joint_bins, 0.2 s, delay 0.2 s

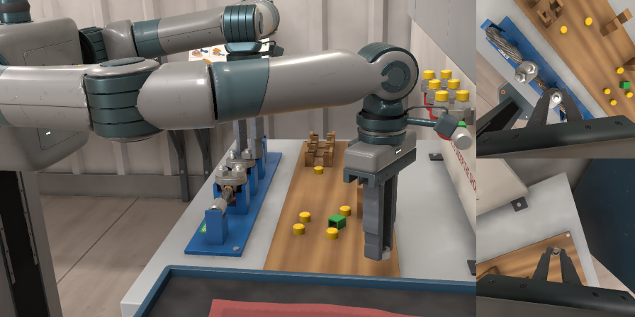R joints 93 22 -90 44 -89 93 -132, 808 -270 53, 0 0 -100, -43 -90 0, 23. L joints 97 22 -88 108 -82 93 -33, 538 33 93, 0 0 -100, 88 -48 0, 31. Torso joints 613. Camera 818 -1006 447, -27 91 -33, 96 26 -6

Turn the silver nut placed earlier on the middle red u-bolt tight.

128 128 128 128 128 128 128 2 124 127 132 127 126 132 43 0 128
